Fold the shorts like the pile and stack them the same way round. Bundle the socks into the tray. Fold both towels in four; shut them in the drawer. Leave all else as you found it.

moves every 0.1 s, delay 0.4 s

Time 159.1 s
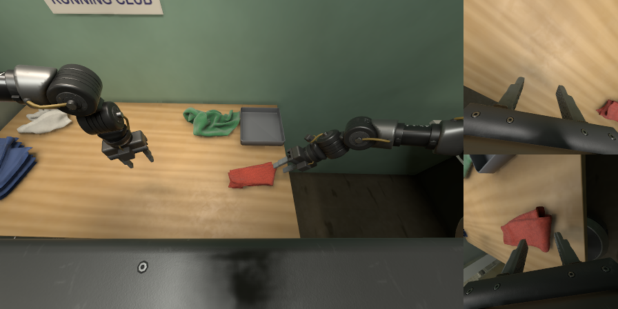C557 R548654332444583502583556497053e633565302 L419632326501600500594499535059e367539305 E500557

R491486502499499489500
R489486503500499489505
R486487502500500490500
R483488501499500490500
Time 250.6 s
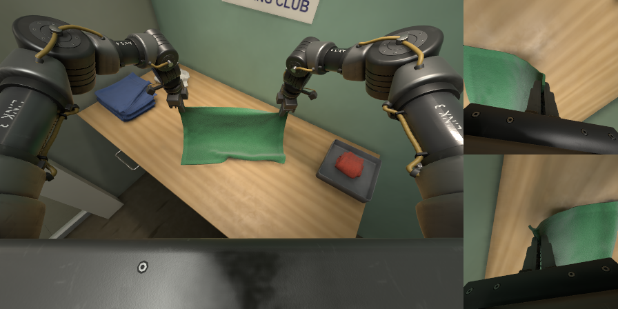C557 R556640396501598521500521402004e581548331 L444635397500598521500479598003e417544331 E500557

R500497514509500500500 L500496514509500500500
R500498516509500500500 L500497516509500500500
R500498517509500500500 L500498517509500500500
R500497518509500500500 L500498518509500500500
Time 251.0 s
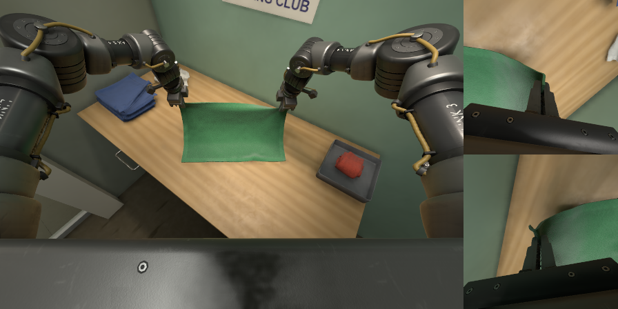C557 R556638401500594533500533406004e585547330 L444633402499594534500466594003e414544331 E500557

R500498517509500500500 L500498518509500500500
R501499515508500500500 L499499515507500500500
R500500511506500500500 L499500511505500500500
R500501506 L500500505503500500500
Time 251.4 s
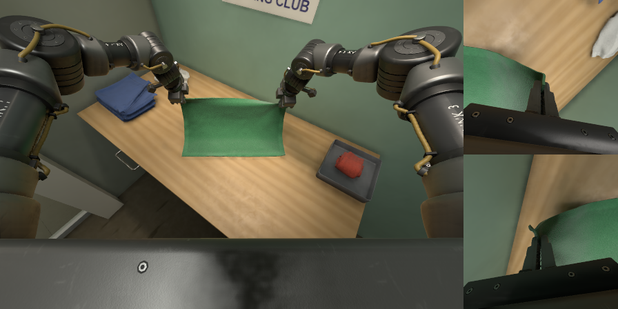C557 R556637408501590544500544410004e586548330 L444631409500589545500455589003e413545330 E500557

hold
L500500500
hold
hold
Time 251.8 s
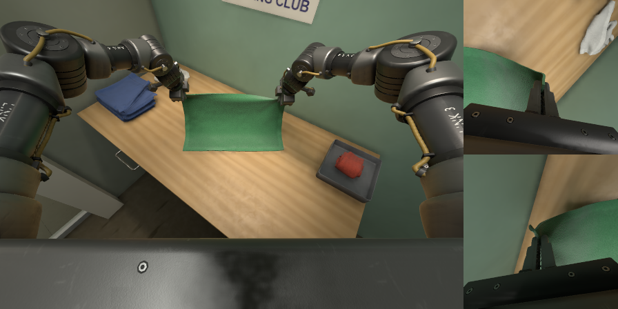C557 R556636413500586552500552414004e586550330 L444631414500585552500448585003e413546331 E500557

hold
R501505500501500500500 L499506500
R500511500 L498511500
R500517499 L499517499
R500520499501500500500 L500519499
R501519498 L500519498
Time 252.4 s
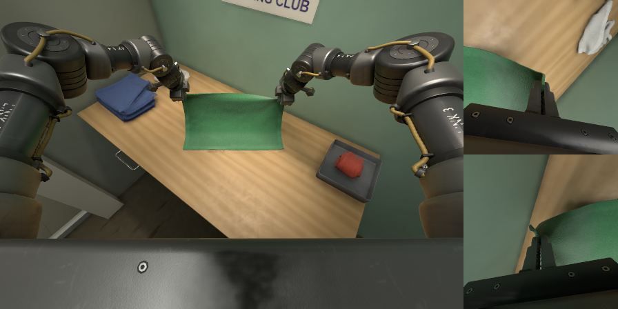C557 R556636414500585552500552415004e586550330 L444631414500585553500447585003e413547331 E500557

R501515498502501501500 L501516497
R501510496 L501511495502500500500
R500507492503500500500 L501508491
R500504487503500500500 L500505486503500500500
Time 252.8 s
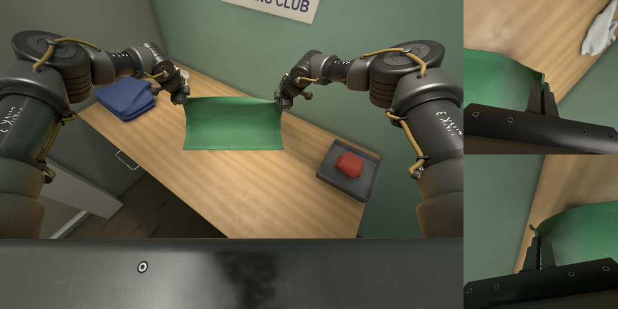C557 R556643413500585553500553415004e585555330 L444637414500585553500447585003e413552331 E500557

R500503483503500500500 L499505482503500500500
R500503481503500500500 L499505479503500500500
R500503481503500500500 L500504479503500500500
R500504481503500500500 L500505480
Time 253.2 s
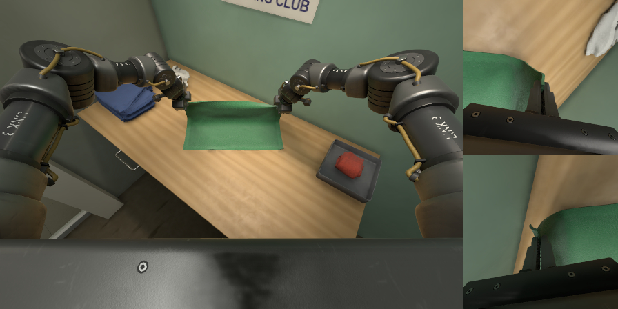C557 R556646411500584555500555416004e588557329 L444641412500584554500446584003e410553330 E500557

R501504483503500500500 L500506481502500500500e489499497
R500506484503500500500e510500496 L499507482503500500500e489500498
R500507486503500500500 L499508483503500500500e489502497
R500507487503500500500 L500509483503500500500e492504497
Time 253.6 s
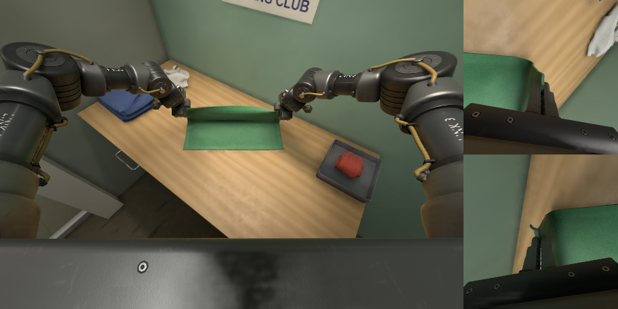C557 R556647404500581558499558419004e595557327 L444643403500582558500442582003e403553328 E500557

R500508487503500500500 L500511484503500500500
R500509487504500500500 L500511484504500501500
R500509488504500500500 L500510485504500501500
R500511488503500500500 L500511485503500500500
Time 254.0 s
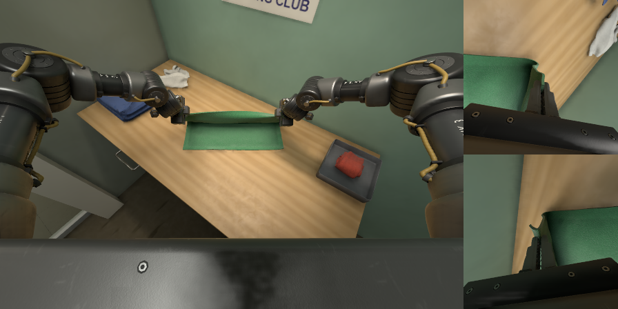C557 R556650397500579561499561421004e599558326 L444646396500580561500439580003e400554327 E500557

R500509489504500500500 L499511485503500500500
R500510488504500500500 L499512485504500500500e490514495
R500510488504500500500e509512494 L500512486505500500500e488518494
R500510488505500500500e511517492 L500513486505500500500e490518494
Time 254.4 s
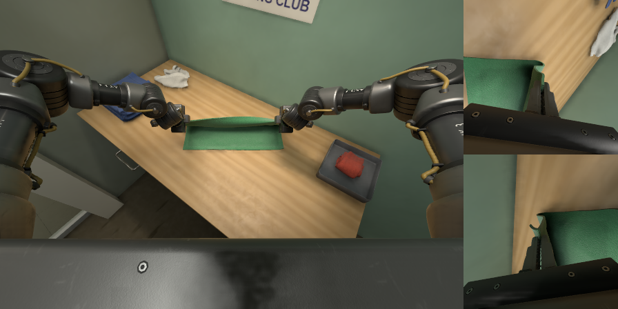C557 R556652392500576565499565424004e601560324 L444649390499576564500436576003e397557326 E500557

R500510489505500500500e510516493 L500512487504500500500e492515494
R501511490505500500500 L500513487504500500500e494514495
R501511490505500500500 L500513488505500500500e493516494
R500512490504500500500 L500515488504500500500e492520492
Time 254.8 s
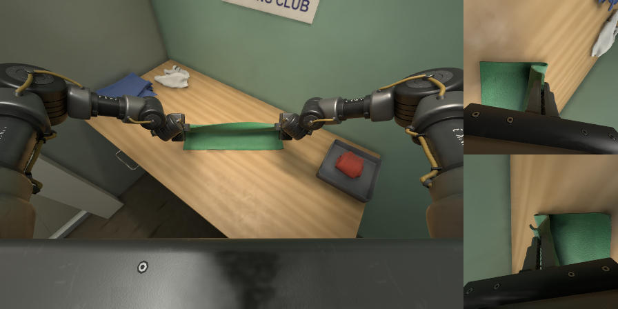C557 R556656388500573568499568427004e605565322 L444654384500573568500432573003e393563323 E500557

R500512491504500500500e504514495 L499515490504500500500e494518493
R499512493504500500500e504516494 L500516490504500500500e495517493
R500512493504500500500e504516493 L500516491504500500500e496518493
R501509495e503512495 L500513493503500500500e496515493
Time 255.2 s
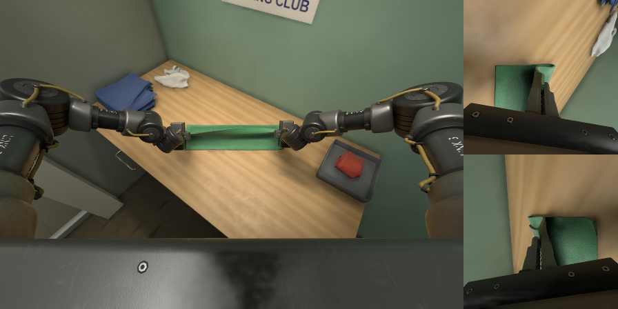C557 R556660383500568573499573432004e606570321 L444659379499569573500427569003e391570321 E500557

R501508495502500500500e503510495 L500510495e496511495
R500504498e502506497 L500505497
L500502499501500500500
hold
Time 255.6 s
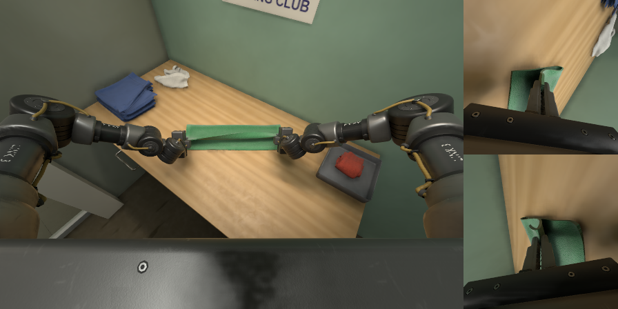C557 R556665380501565576499576435004e608576318 L444665375499565576500424565003e389577318 E500557

L500501500
hold
R500501499 L499501499
R500501495e504503497 L499502497
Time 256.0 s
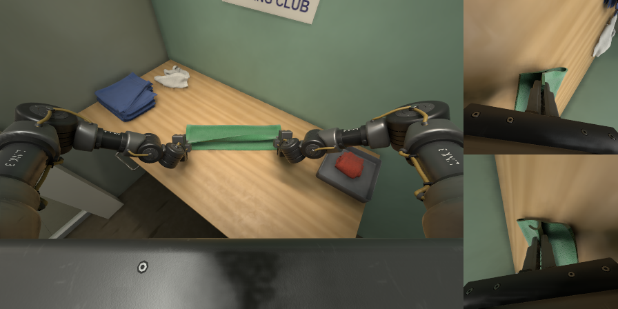C557 R556666380501564577499577436004e608578317 L444667374500564577500423564003e389579318 E500557

R501500493501500500526e505504496 L499500496500500500527
R501496498e505500497 L499496500
R501493501500500500524 L499493502500500500525
R499495497 L500495498
R499498492 L500498493
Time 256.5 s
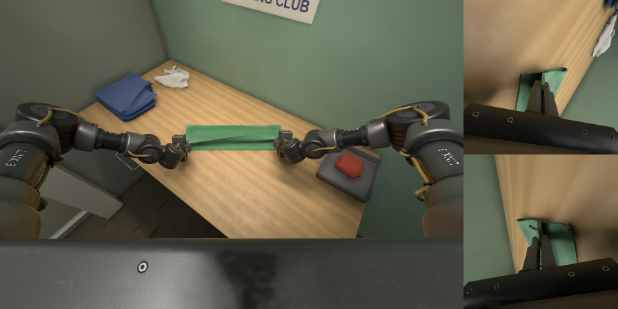C557 R556666378500564577499577436004e609578316 L444667374500564577500423564003e389578317 E500557

R500500494
R500500495 L501500494
R500501488 L501500488
R500501481500500500504 L500500482500500500503
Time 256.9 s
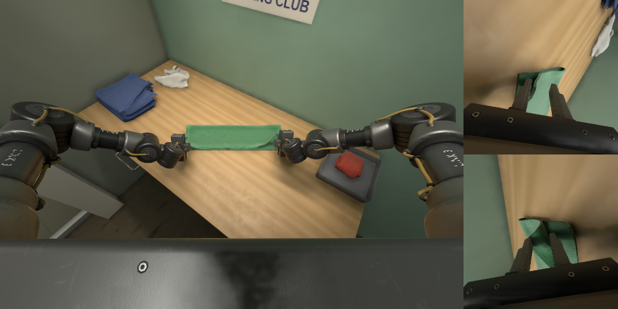C557 R556664377500564577499577436032e611578316 L443665373500564576500424564032e387577317 E500557

R500499480499500500500 L499499480498500500500
R500497482496500500506 L500497481496500500500
R500494483494500500500 L501494482494500500500
R500491484492499500500e509497495 L501491484492500500504e490504492
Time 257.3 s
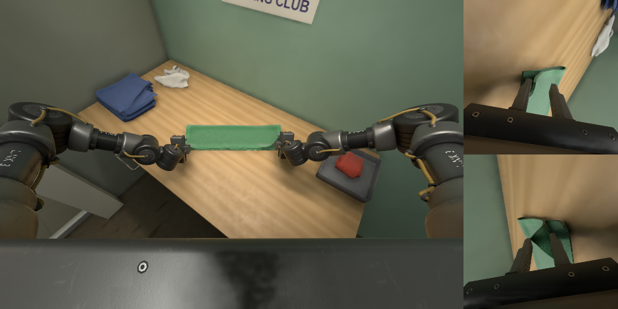C557 R556664373500564577499577436032e612578315 L443664369500564576500424564032e386578316 E500557

R500488486491500500500e505494499 L500488487492500500500
R500486490491500500504 L500487490491500500500
R500486494490500500500 L500487494490500500500
R500487498489500500500 L499487499489500500504
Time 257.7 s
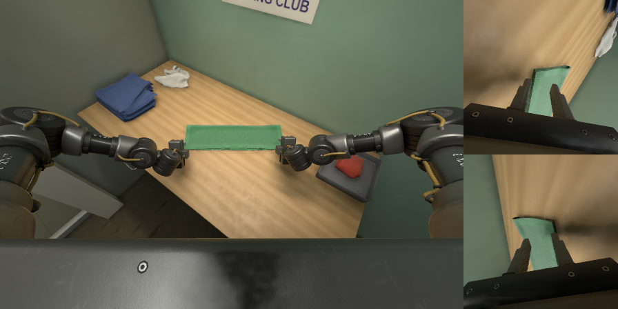C557 R556662366500568573499573432038e616578312 L443662362500569572500428569039e382579313 E500557

R500487500488500499500 L500487501488499500500
R501487502488500499505 L500487501488499501503
R500486502488501500500 L500486502487500501500
R500486503487501500500 L500485503487500500500
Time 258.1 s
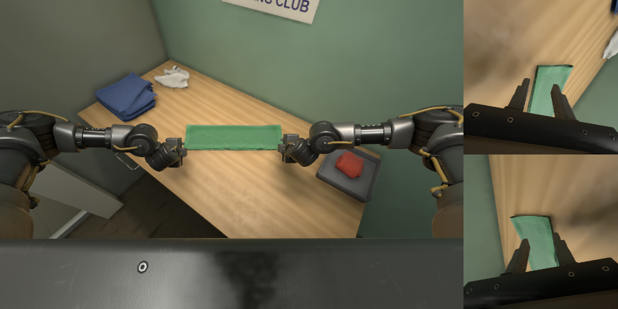C557 R556656362499577563500563423042e616573314 L443656358501578563501437578043e382577314 E500557

R500485503487500499500 L500485504487499500500
R500485505488500499503 L500486504489499500504e509477509
R500489505491500500500 L500489504491500500500e509476508
R500493504494500500500 L500492504494500500500e506483505
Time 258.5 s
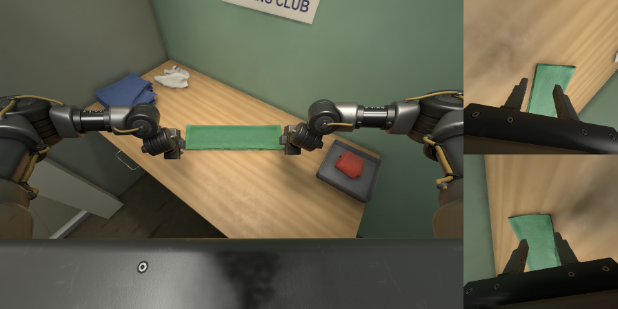C557 R556650362500587550499550413047e613566318 L443650359500587549501451587046e385569318 E500557

R500497501497500500500 Le503493502
L500499500499500500500
hold
L500501500
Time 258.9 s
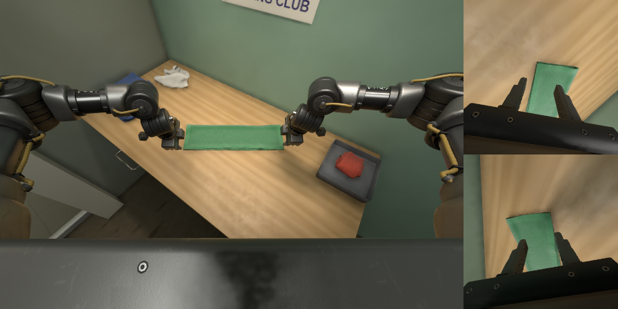C557 R556645364500593537500537407050e610560320 L443645360500593536500464593050e388560321 E500557

R500501500500500500503
R497501501500497499500 L499501499499501500500
R493502502501494498505 L497501498499501501500
R487502503501490497500 L496500497499502501500
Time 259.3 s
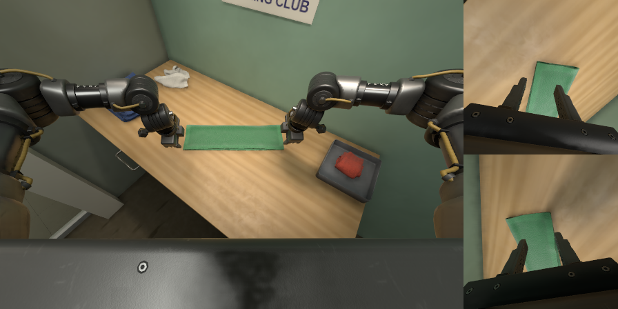C557 R556645365500594535500535406050e610560320 L443645361500594534500466594050e388560321 E500557

R483502505500487495504 L495499496498503501500
R480502506500485494500 L495498495497504501500
R479502507500484494503 L495498495497504501500
R480502506500484494500 L495498494497504501500
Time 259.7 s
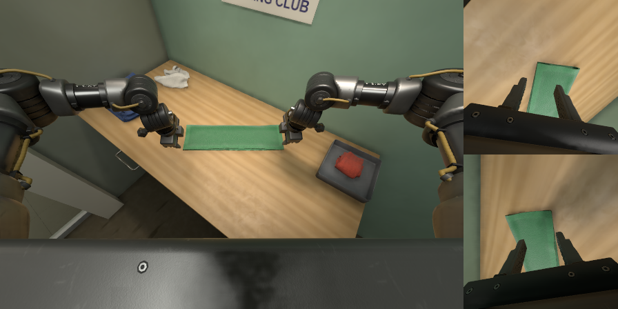C557 R553645365500593536508535407055e608560321 L442645360499594533502467594050e388560321 E500557

R479502507500484494504 L495496494497505501500e496490498
R480503507500484494500 L495496494497505501500e497487499
R479504507500484494503 L494495495497504501500e495491498
R480505506500484494500 L493496494497504501500e495494497
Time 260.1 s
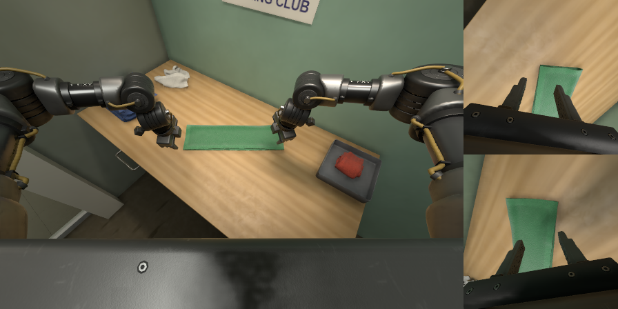C557 R545645368500594535531534411062e600560325 L440643358500596530507471595050e386559320 E500557

R479503508501484494504 L493494495497504501500e495488498
R479506507500484494500 L493496493497504501500
R479505508500484494503 L493494494497504501500
R480505508500484494500 L493494494497504501500
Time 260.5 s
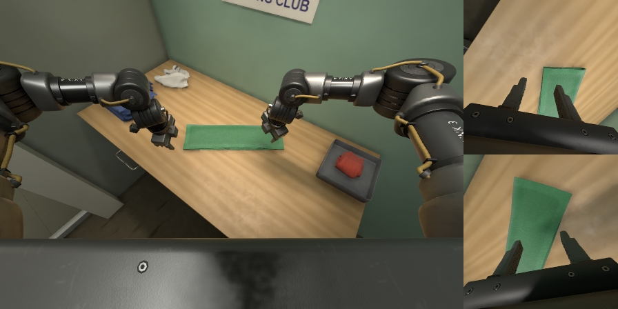C557 R537647371500594535553530420069e590559328 L438641356500597526514475596050e384555319 E500557

R480506508500484494504 L493494494497504501500e497489498
R479506508500484494500 L493494494497504501500e498486498
R479506508501484494500e474498503 L492494494497504501500e496489496
R480508508500484494500 L492494493496506501500e495494496
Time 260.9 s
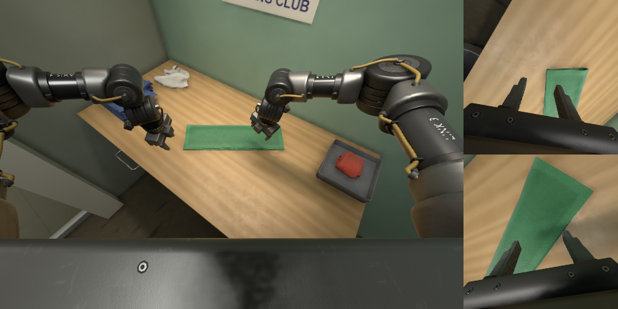C557 R529648374500594535572524435076e581559331 L435638353500598522520479596050e382551318 E500557

R479507509500485495505 L492492494495507501500
R479511508500485495500 L491492494495508501500e496488496
R479514509501484494500 L490491494495508501500e497483496
R479517510501484494500 L489490494494508501500e497484496
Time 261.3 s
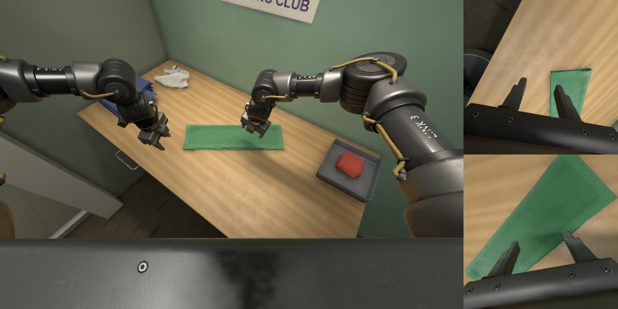C557 R520650378500594535587517453080e570559332 L432635351500598517526483595050e380546316 E500557

R479518510500484494504 L488489494494508501500e495488495
R479520510500484494500 L488489494494509501500e497484495
R479520510500484494500 L488488495494509501500e498480495
R482518508501487496500 L490490496495507501500e499483496
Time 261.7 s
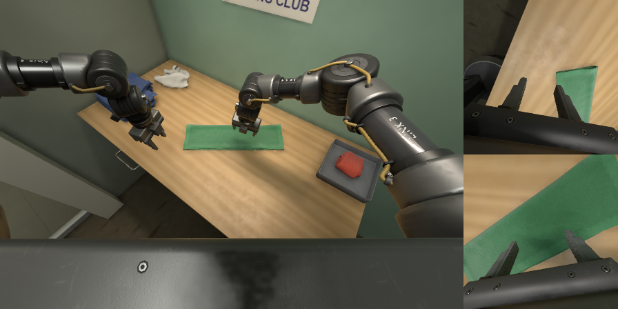C557 R512656382500594535596510473085e559561332 L428632348500599510537491592050e378541315 E500557

R487514507501490497500 L492492496496505500500
R493509504501494498500 L496496497
L498498499499501500500
R500501500500500500500
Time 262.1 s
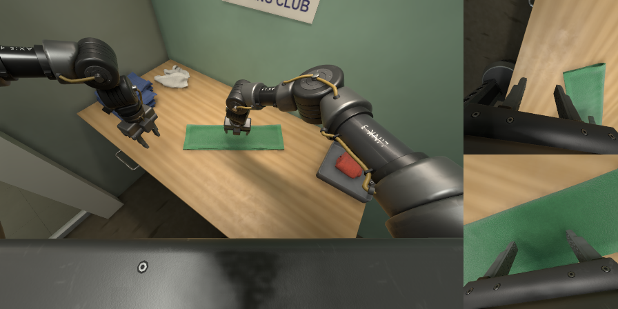C557 R503663386500594535600502494089e546567330 L423627346500600502548498588050e378534313 E500557

hold
hold
R500502500
R500506501
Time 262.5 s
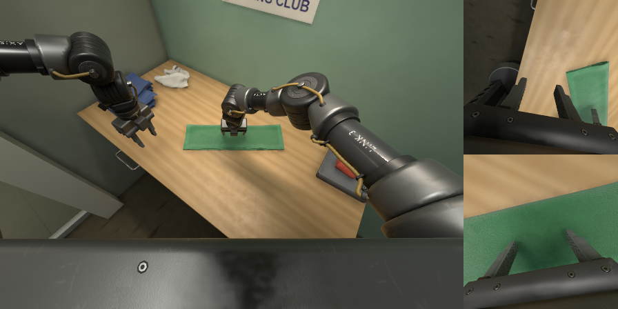C557 R502665387500594535600500500089e542569329 L422625346500600500550500586050e377533312 E500557

R500510502
R500512502
R500511502
R501507502
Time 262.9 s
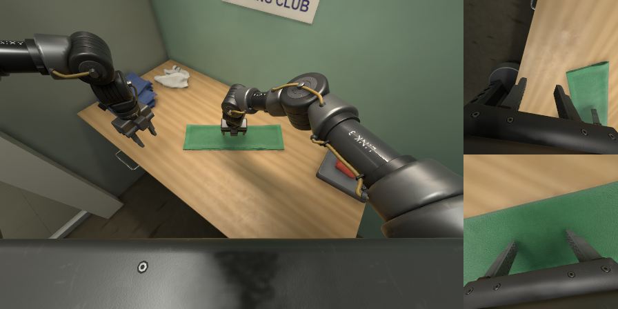C557 R501666387500594535600500500089e542569329 L422625346500600500550500587050e377533312 E500557

R501504501
R500503500
R500504501
hold
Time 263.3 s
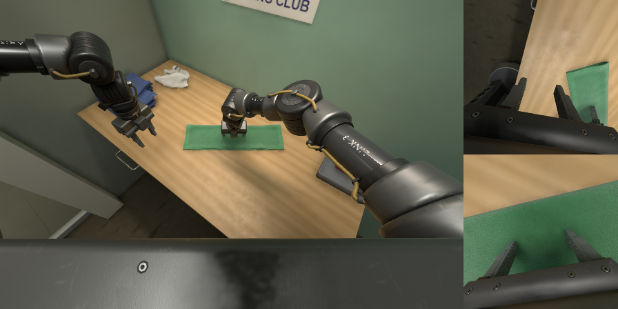C557 R502670388500594535600500500089e540573327 L422625346500600500550500587050e377533312 E500557

hold
hold
R500503501500500500493
hold
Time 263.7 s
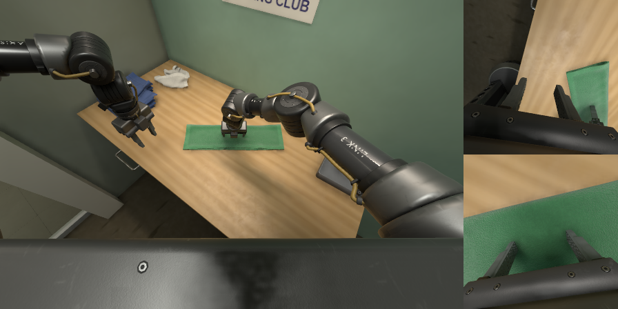C557 R502670388500594535600500499089e539573327 L422625346500600500550500587050e377533312 E500557

hold
R500504500
R500504500500500500493
hold
hold
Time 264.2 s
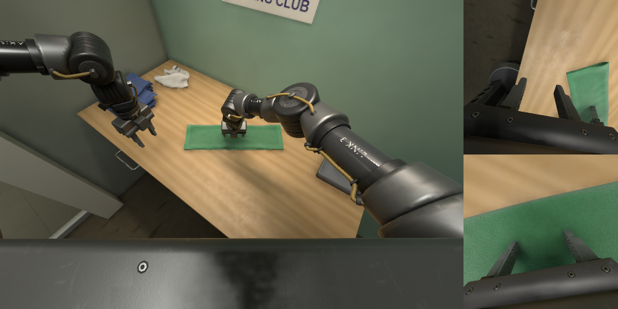C557 R501670388500594535600500499082e539574327 L422625346500600500550500587050e377533312 E500557

hold
R501504500500500500492
hold
hold
hold
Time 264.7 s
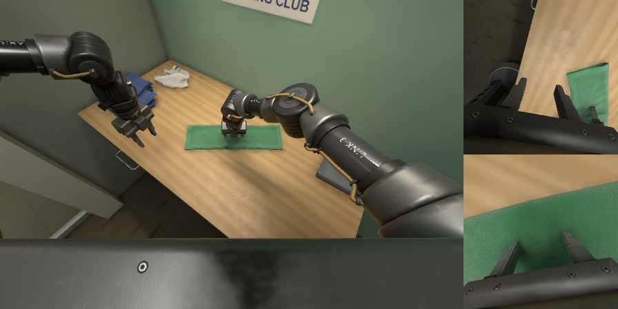C557 R501670389500594535600500499075e539574327 L422625346500600500550500587050e377533312 E500557

R500504500499500500493
hold
hold
hold
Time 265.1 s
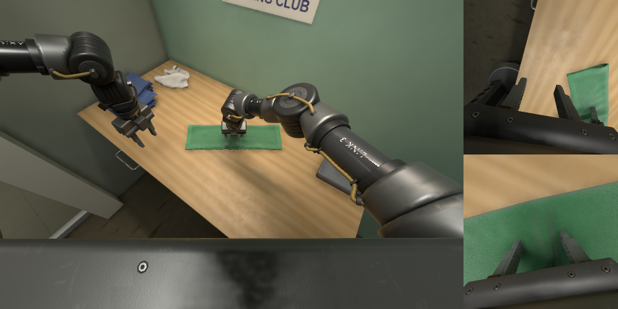C557 R501670389500594535600500499068e539574327 L422625346500600500550500587050e377533312 E500557

R501504500500500500493
hold
R501505500
hold
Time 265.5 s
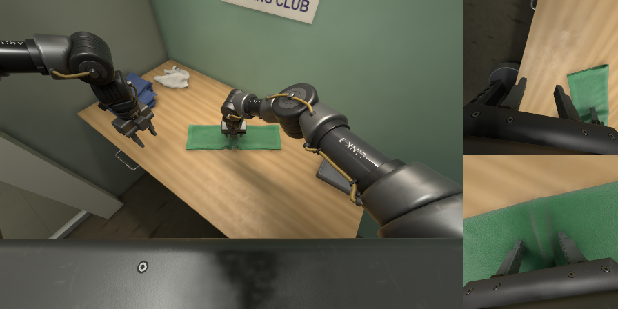C557 R501670389500594535600500499061e538574327 L422625346500600500550500587050e377533312 E500557

R501504500500500500492
hold
hold
hold
R500504500499499500493
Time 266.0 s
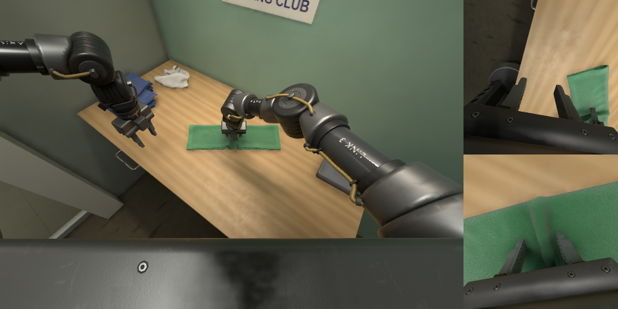C557 R501671389500594535600500499049e539574327 L422625346500600500550500587050e377533313 E500557

hold
hold
hold
R501505500500500500492
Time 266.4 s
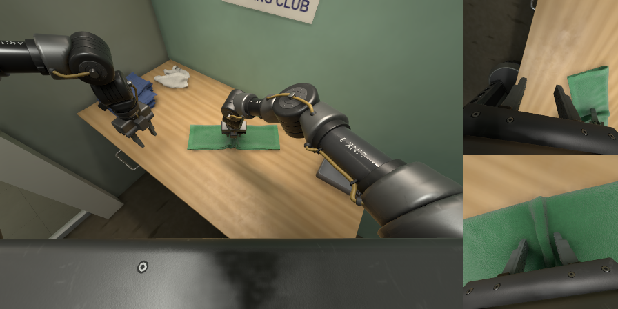C557 R502670389500594535600500499041e539574327 L422625346500600500550500587050e377533312 E500557

hold
R501504499
hold
R501505500500500500493
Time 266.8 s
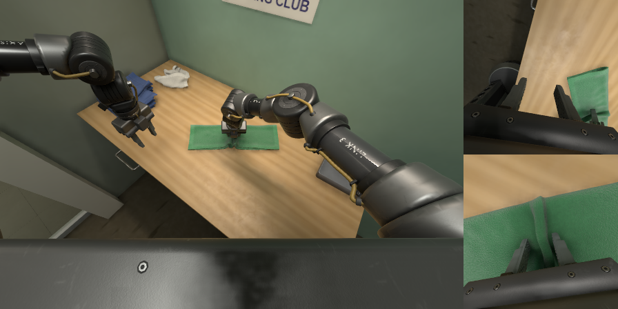C557 R501671389500594535600500500034e539574327 L422625346500600500550500587050e377533312 E500557

hold
hold
hold
R500504499499500500491
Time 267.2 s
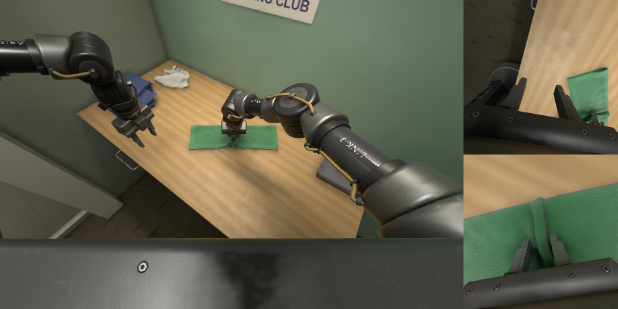C557 R501670389500594535600500500028e539574327 L422625346500600500550500587050e377533312 E500557

hold
R500505500
hold
R501505499500500500492
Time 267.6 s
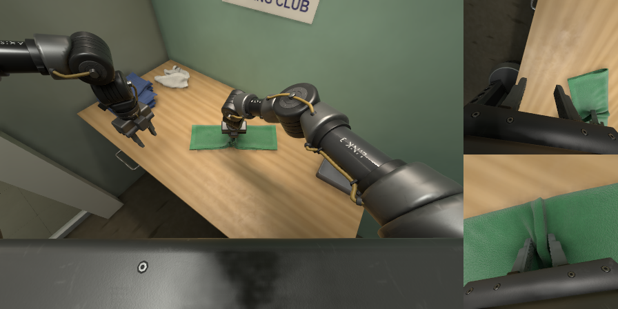C557 R501670389500593536600500500021e539574327 L422625346500600500550500587050e377533312 E500557

hold
hold
R500504500
R500505500499500500492
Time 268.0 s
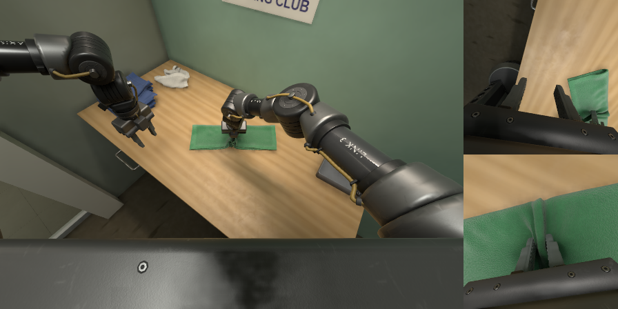C557 R502670389500593536600500500016e539574327 L422625346500600500550500587050e377533313 E500557

hold
R500504499499500500493
R500504499499500500493 L500502501
R500505499500500500494
